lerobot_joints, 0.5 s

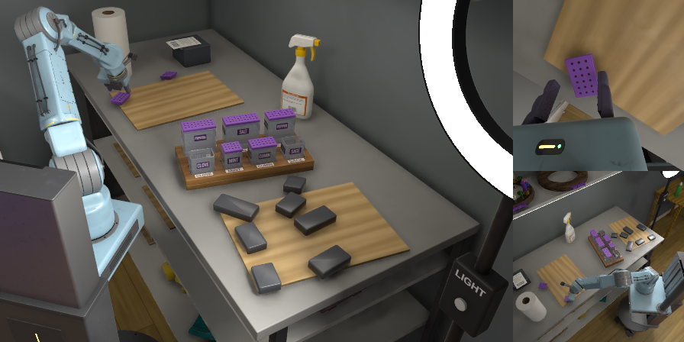R joints -43 45 -40 98 42 27 152, 662 152 57, 47 -2 -88, -3 -100 0, 62. Torso joints 587. Base. Camera -869 -665 936, 79 17 -59, 23 -97 3
{"j1.pos": -42.7, "j2.pos": 45.0, "j3.pos": -39.8, "j4.pos": 97.9, "j5.pos": 41.7, "j6.pos": 27.0, "j7.pos": 151.7, "grip.pos": 86, "t1.pos": 586.6, "forward.pos": 0.0, "left.pos": 0.0, "turn_left.pos": 0.0}

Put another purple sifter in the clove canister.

{"j1.pos": -41.9, "j2.pos": 45.4, "j3.pos": -38.5, "j4.pos": 98.3, "j5.pos": 42.9, "j6.pos": 25.6, "j7.pos": 151.0, "grip.pos": 86, "t1.pos": 586.0, "forward.pos": 0.0, "left.pos": 0.0, "turn_left.pos": 0.0}
